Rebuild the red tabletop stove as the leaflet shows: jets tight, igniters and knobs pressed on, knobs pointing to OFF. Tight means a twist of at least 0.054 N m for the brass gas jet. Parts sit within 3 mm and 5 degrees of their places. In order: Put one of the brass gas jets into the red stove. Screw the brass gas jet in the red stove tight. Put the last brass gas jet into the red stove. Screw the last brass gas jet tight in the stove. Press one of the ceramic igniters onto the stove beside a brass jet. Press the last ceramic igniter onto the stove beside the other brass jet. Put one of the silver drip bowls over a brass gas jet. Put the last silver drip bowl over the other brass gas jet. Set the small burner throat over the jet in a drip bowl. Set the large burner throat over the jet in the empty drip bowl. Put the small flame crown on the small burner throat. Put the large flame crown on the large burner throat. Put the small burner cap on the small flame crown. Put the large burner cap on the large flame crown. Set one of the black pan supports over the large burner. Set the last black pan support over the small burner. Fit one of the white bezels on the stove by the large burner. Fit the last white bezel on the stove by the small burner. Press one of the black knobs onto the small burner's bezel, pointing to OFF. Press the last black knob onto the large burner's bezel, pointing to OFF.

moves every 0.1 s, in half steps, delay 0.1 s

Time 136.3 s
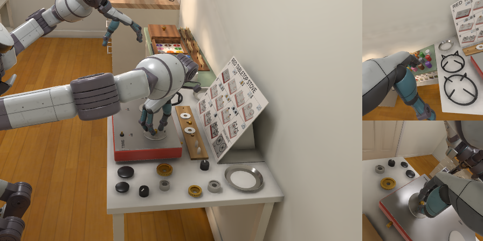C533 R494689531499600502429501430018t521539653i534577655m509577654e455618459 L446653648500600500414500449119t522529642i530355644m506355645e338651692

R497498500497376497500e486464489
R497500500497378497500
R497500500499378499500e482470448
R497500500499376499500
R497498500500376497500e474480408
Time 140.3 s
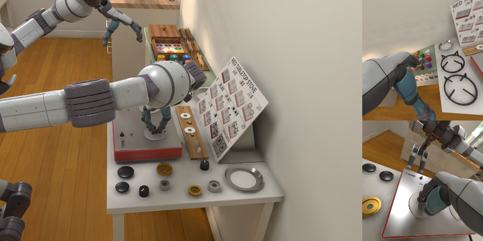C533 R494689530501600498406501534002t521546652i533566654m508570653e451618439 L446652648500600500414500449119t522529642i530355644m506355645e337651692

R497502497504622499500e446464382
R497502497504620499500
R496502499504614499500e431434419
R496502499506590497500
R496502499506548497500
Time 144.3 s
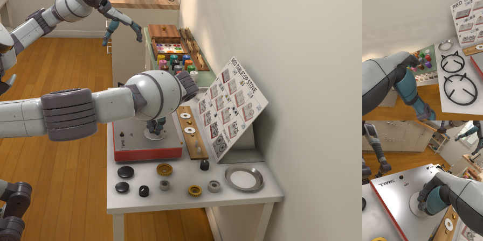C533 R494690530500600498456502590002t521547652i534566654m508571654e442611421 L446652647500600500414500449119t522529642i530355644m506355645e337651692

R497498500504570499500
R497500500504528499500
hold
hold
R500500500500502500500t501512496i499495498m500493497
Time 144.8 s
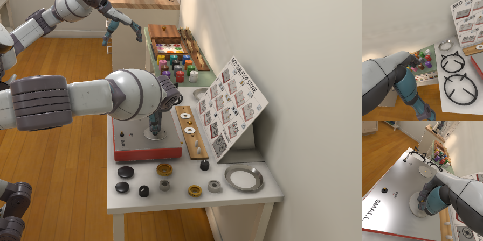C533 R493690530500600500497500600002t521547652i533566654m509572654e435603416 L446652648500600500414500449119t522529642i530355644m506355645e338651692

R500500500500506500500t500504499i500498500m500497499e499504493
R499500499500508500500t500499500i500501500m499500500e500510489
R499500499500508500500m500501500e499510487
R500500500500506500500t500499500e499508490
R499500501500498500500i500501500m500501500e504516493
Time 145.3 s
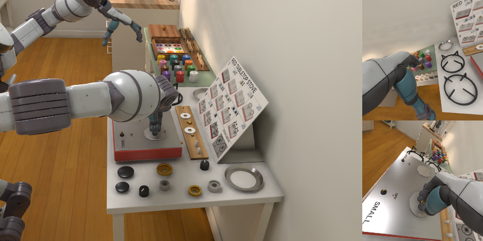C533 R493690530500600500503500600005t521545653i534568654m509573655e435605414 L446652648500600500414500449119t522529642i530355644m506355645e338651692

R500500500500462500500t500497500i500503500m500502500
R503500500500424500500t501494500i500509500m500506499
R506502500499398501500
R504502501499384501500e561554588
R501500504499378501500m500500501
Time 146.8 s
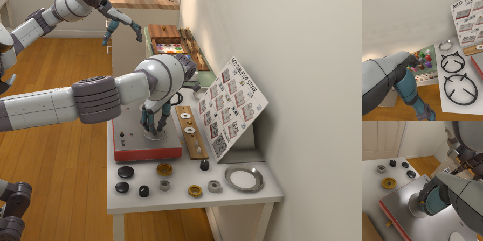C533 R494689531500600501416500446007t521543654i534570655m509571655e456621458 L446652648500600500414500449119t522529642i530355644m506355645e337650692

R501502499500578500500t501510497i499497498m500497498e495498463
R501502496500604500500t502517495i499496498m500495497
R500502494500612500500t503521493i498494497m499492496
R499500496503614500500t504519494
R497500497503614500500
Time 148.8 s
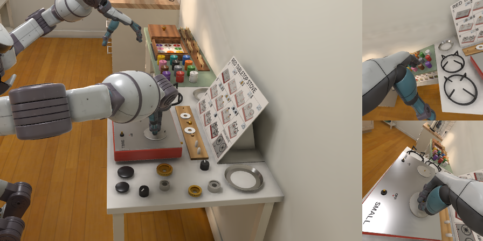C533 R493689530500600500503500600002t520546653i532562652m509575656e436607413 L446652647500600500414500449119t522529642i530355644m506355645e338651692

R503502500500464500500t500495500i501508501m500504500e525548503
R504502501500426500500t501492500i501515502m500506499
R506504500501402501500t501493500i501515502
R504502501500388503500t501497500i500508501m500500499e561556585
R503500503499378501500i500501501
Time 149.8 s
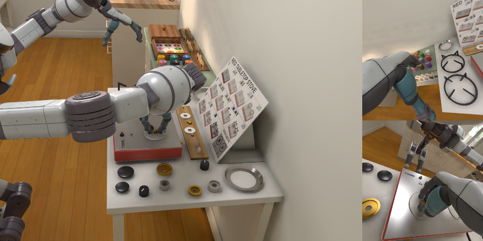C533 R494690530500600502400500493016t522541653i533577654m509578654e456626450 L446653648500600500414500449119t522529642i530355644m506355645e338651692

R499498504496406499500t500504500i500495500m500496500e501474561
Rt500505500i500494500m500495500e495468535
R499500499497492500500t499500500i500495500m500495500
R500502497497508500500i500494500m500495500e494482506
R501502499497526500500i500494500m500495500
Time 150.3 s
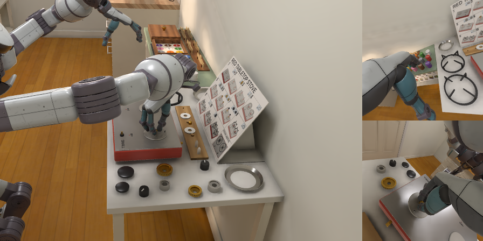C533 R493690531500600501416500446008t522542654i534570655m509571655e456621458 L446652648500600500414500449119t522529642i530355644m506355645e338651692

R500502500499566499500t500504499i500498499m500499499e496494476
R500502497501598499500t501511497i499497498m500497498
R501502496503612500500t502517495i498495497m500495497
R500502494503614500500t504520493i498493497m500493496
R499500496503614500500t506518494m499492496
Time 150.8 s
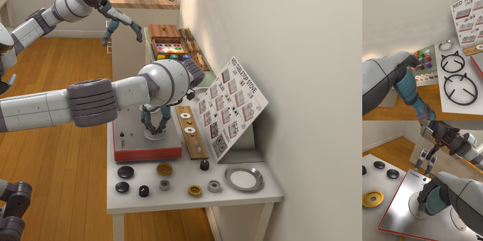C533 R494690530501600499400501505003t518544653i533566654m509570654e454621448 L446652648500600500414500449119t522529642i530355644m506355645e337651692

R497500497503614500500t508517495m499490496
R497500497504614501500
R497502500506614500500i499497499e444460400
R497502500504612499500t508516495m499487494
R497502500504596499500
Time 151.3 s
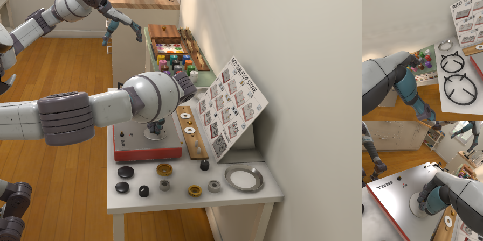C533 R493689530500600499463501593000t519547652i532561652m509572655e440611418 L446652647500600500414500449119t522529642i530355644m506355645e338651692

R499502501504556499500i500502501m499488495
Rt504515495m499485493
hold
hold
Rt501510497i500501501m499490496
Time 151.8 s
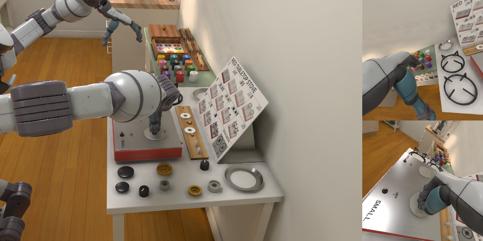C533 R493689530500600500497500600000t522547652i532560652m509573655e436605415 L446652648500600500414500449119t522529642i530355644m506355645e338651692

Rt500502499i500501500m500497499
Rt500499500m500501500e501510493
hold
Rt501500500i500502501
Rt501500500i500503501m500501500
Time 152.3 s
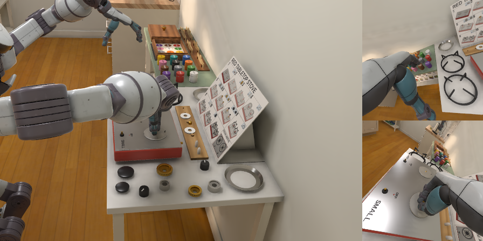C533 R493689530500600500497500600002t522545653i532560652m509575656e436607414 L446652647500600500414500449119t522529642i530355644m506355645e338651692

Rt501497500i500506501m500503500
R503502500t500492500i501512501m500507499
Rt500492500i501516502m500507499
Rt499495500i502522503
Ri501514502m500499500
Ri501503501
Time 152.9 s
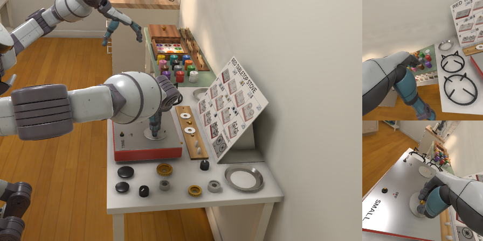C533 R493690530500600500497500600022t522537653i533577654m509582655e436607414 L446652648500600500414500449119t522529642i530355644m506355645e338651692

Rt500502500i500499500m500499499
Rt501507499i500496500m500498499e503508497
R500494500t501512497i499495499m499496498e503514492
R500478500t500497500i500499500m500499500e503516492
R501464501500494500500t499492501m500502501e507524493
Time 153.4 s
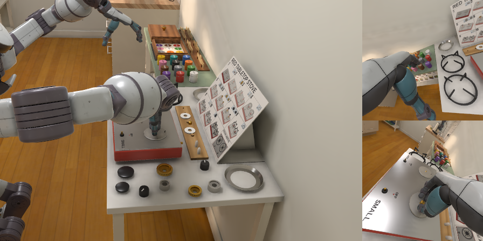C533 R493689530500600500497500600012t522545651i533579654m509578653e437609413 L446652648500600500414500449119t522529642i530355644m506355645e337651692

R507456507500474500500t499491502e523546503
R514460514500452500500e541550533
R520472520499432501500
R521482527499420501500
R522490528499416501500
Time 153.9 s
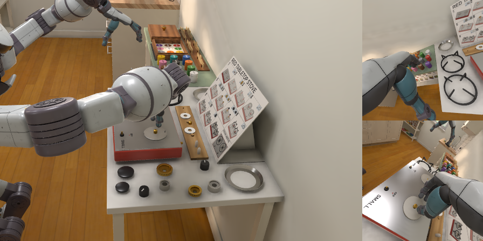C533 R495679532501600501466500594024t521536653i533580654m509580654e443618418 L446652647500600500414500449119t522529642i530355644m506355645e338651692

R521492527499414501500
R521494527499414501500e541516628
R520498528497414500500e531502635
R520498528496414499500e523500635
R518498527496418499500e517502629
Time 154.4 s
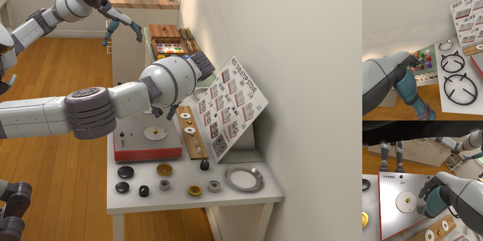C533 R501677539500600502406499535024t521536653i533580654m509580654e456624454 L446652647500600500414500449119t522529642i530355644m506355645e338651692

R517500523496428501500
R514504520496438501500e496486596
R514504520496442499500e478442597
R514500520497440497500e462414607
R514496517497440497500e455416608
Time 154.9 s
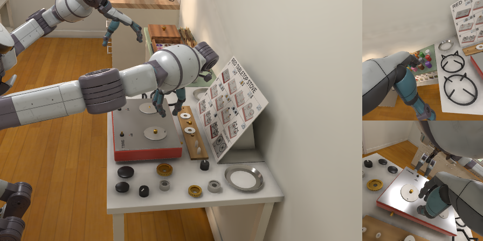C533 R506678545499600501403499475024t521536653i533580654m509580654e454616481 L446652647500600500414500449119t522529642i530355644m506355645e338651692

R515498519497434497500e457438599
R520500520499424499500e465460585
R522504523499418499500e478482555
R522506526499414499500e490496521
R522506526500414497500e501502496
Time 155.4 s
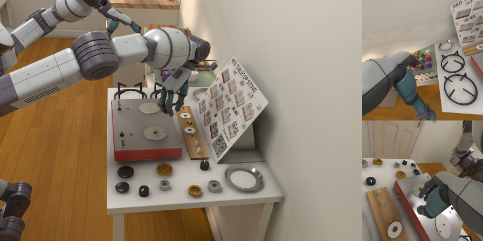C533 R510678550499600501433500426024t521536653i533580654m509580654e447608497 L446652648500600500414500449119t522529642i530355644m506355645e338651692

R520506526500414497500e502494487
R520506526500414497500e494478486
R521506527500414497500
R520508526500414497500e503486460
R520510526500414497500e509494446
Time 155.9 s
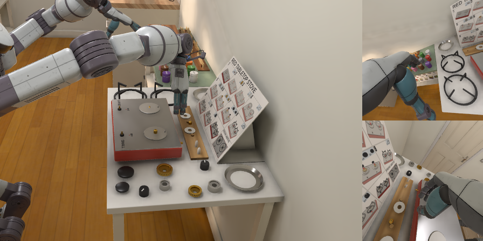C533 R516680557499600500513500401024t521536653i533580654m509580654e447605493 L446652648500600500414500449119t522529642i530355644m506355645e338651692

R521512524501414499500e516508434
R521510527501414499500e519518425
R520514526501414499500e523530421
R520514526503414500500e526544415
R520516526504414499500e523546415
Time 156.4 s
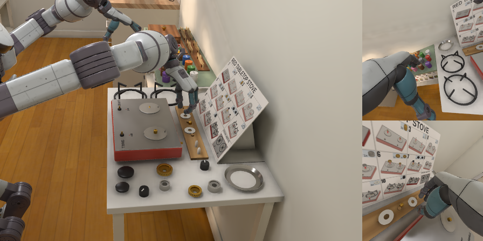C533 R521683563499600499579500439024t521536653i533580654m509580654e453611475 L446652648500600500414500449119t522529642i530355644m506355645e337651692

R521518524504414499500e516538422
R520520523503416500500
R517524523503420500500
R514526520504432499500
R510526513504452499500
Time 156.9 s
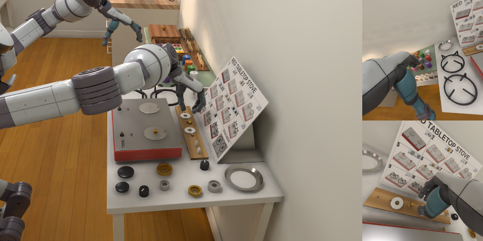C533 R526688570499600499600501509024t521536653i533580654m509580654e456621460 L446652648500600500414500449119t522529642i530355644m506355645e337651692

R507520507503472500500
R503512503503486500500
hold
hold
hold
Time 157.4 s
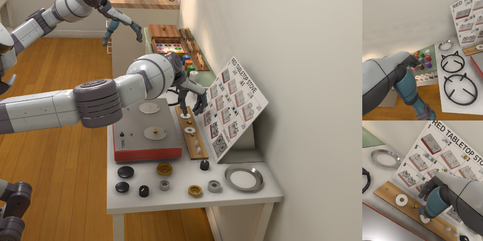C533 R528691571500600500596500527024t521536653i533580654m509580654e457625457 L446652648500600500414500449119t522529642i530355644m506355645e338651692

hold
hold
hold
R500520500
R500538500
R501550499
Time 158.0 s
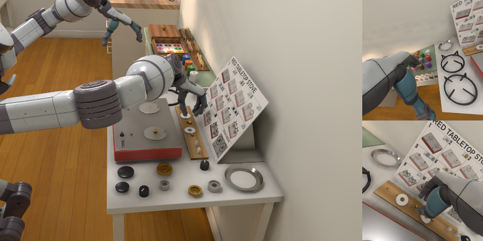C533 R528695571500600500596500527024t521536653i533580654m509580654e457627457 L446652648500600500414500449119t522529642i530355644m506355645e338651692

R503546500
R500538500
R499526501
R500510500
R500504500
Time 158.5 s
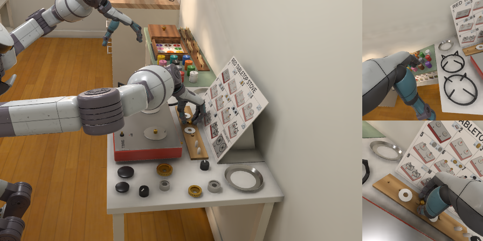C533 R528703571500600500596500527024t521536653i533580654m509580654e458631457 L446652648500600500414500449119t522529642i530355644m506355645e338651692

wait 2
R501500499t500504500i500497500m500497500
R501498499t500505500i500496500m500495500e499490504
R503500500t500505500i500496500m500495500e500494506
Rt500504500i500495500m500495500
Rt500504500i500496500m500495500
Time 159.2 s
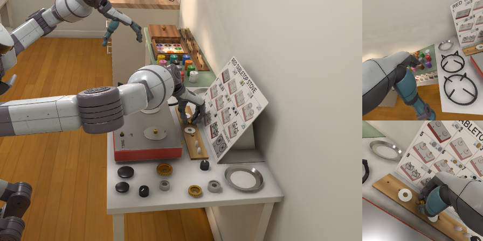C533 R528703571500600500596500527014t521541653i534575655m509575655e458630458 L446652648500600500414500449119t522529642i530355644m506355645e338651692

Rt500504500i500495500m500495500
Rt500504500i500495500m500495500
Rt500499500i500495500m500499500
Ri500495500
Rt500504499i500499500m500497499
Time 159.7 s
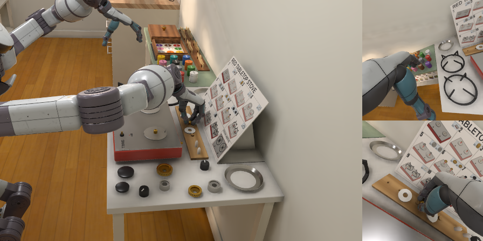C533 R528703571500600500596500527007t521543654i534570655m509571655e458630458 L446652648500600500414500449119t522529642i530355644m506355645e338651692

Rt501510498i499498499m500495498
Rt501511497i499498498
hold
hold
R500488500i499496499m499495498
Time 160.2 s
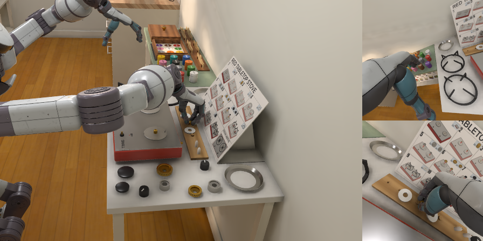C533 R528703571500600500596500527004t522545653i534570654m509570655e458630458 L446652648500600500414500449119t522529642i530355644m506355645e338651692

R497472500
R483454503500494500500
R466444503500488500500
R443440505500482500500
R426442508500476500500t500507498
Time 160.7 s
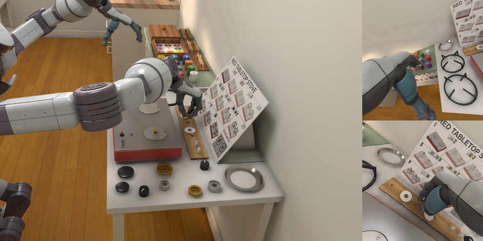C533 R522692572501600500594499535004t522545653i534570655m509570655e456624454 L446652648500600500414500449119t522529642i530355644m506355645e338651692

R412452510499470501500t500508498i499495498e485468465
R405460512500468503500t500509497e486474466
R402470512500468503500t500511497i499494498m500494497e488480467
R402478512500466503500i499495498
R407490510500468503500
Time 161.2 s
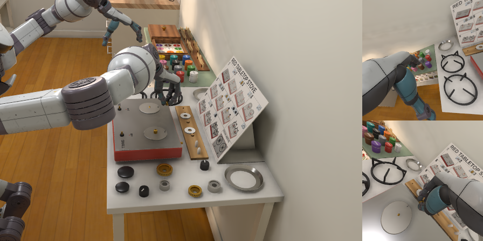C533 R497682575501600500580499560003t521545653i534569654m509569654e453618445 L446652648500600500414500449119t522529642i530355644m506355645e337651692

R416506509500472503500
R445518507500480503500
R470522504500490503500
R489518503500496503500
hold
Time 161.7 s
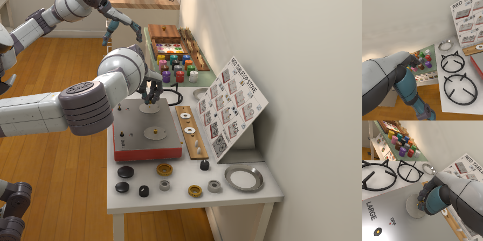C533 R484685576500600500570500571003t521545653i534569654m509569654e453620442 L446652648500600500414500449119t522529642i530355644m506355645e337651692

hold
hold
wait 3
R499510499
R497518500
R497520500
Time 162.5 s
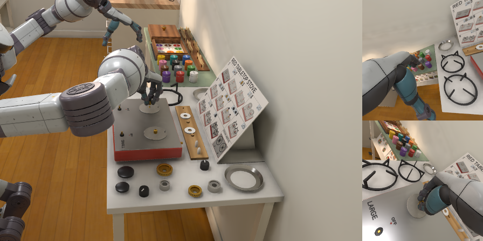C533 R483687576499600500570500571003t521545653i534569654m509569654e453621442 L446652648500600500414500449119t522529642i530355644m506355645e338651692

R500514500
Re499496499
R500506500
hold
hold
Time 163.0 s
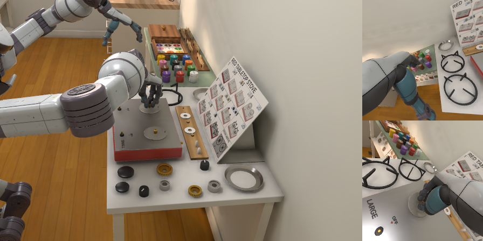C533 R484689576500600500570500571003t521546653i534570654m509569654e453621443 L446653648500600500414500449119t522529642i530355644m506355645e338651692

R497500500500536500500e514536514
R497500503500572500500e521542541
R499502504500592500500
R499500504499602499500
R501500504497612497500
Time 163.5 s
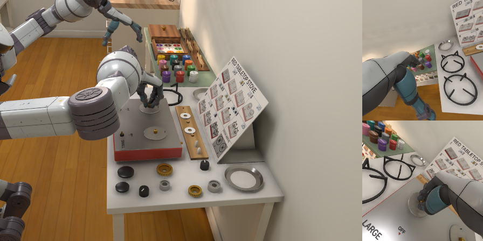C533 R483689576499600501596501527003t521547653i534570654m509570654e456624455 L446652647500600500414500449119t522529642i530355644m506355645e338651692

R501500504497618497500e495464631
R503500503497622500500e489470634
R503500503497622500500e479464630
R504502501496620499500e465448630
R506500500496620499500e464458617
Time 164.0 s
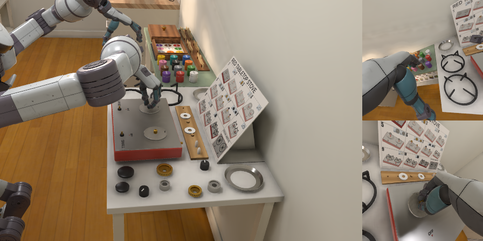C533 R483689577499600502577502436003t521546653i534570654m509569654e455618481 L446652648500600500414500449119t522529642i530355644m506355645e338651692

R506500500496622499500m500496498
R506500497497622500500e491526573
R507502496499622501500e488514559
R504500496499622501500e493512538
R504500496499620501500e511536506
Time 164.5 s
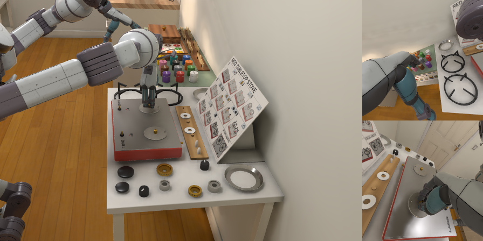C533 R484689578500600501466501406003t521545653i534569654m509569654e449617505 L446653648500600500414500449119t522529642i530355644m506355645e338651692

R504502496499614501500e524550473
R504502493500612500500
R501502493500616500500
R501502493501620501500e521496404
R500502492501620501500
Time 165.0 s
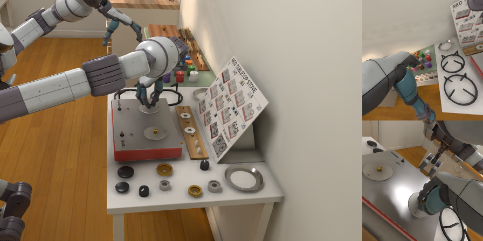C533 R484689577501600500404501472003t520545653i534569654m509569654e454623496 L446652648500600500414500449119t522529642i530355644m506355645e337650692

R500502492501622501500
R499502493504622501500e496456364
R497502491504622501500
R496500493503620500500t503511497m500495499
R494500494503612500500
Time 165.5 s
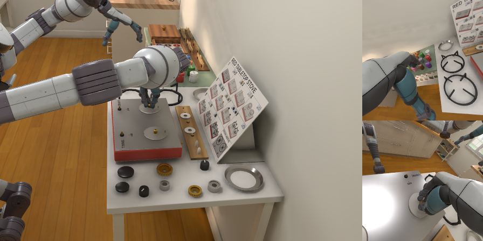C533 R485689577500600499441501581003t520546653i534569654m509570654e451608461 L446652647500600500414500449119t522529642i530355644m506355645e337650692

R496500496506572500500
R496502496504528501500
hold
R497502497
hold
